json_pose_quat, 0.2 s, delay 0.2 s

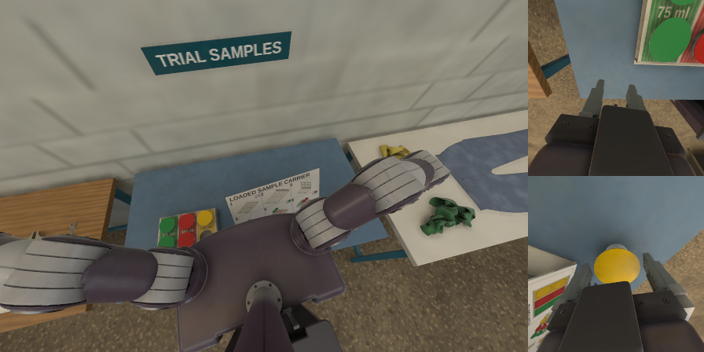R 92 -433 51, 0 -1 -100, -78 -63 1, 94. L 184 487 126, 0 0 -100, -26 -97 0, 42. Base. Camera 2 -20 926, 46 -14 -88, -30 -95 0
{"right": {"position": [0.092, -0.433, 0.051], "rotation": [0.003, 0.902, -0.431, 0.000], "gripper": 0.094}, "left": {"position": [0.184, 0.487, 0.126], "rotation": [0.002, 0.991, -0.131, 0.000], "gripper": 0.042}, "base": [0.000, 0.000, 0.000]}

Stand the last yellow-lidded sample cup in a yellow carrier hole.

{"right": {"position": [0.092, -0.432, 0.051], "rotation": [0.004, 0.902, -0.431, 0.000], "gripper": 0.070}}
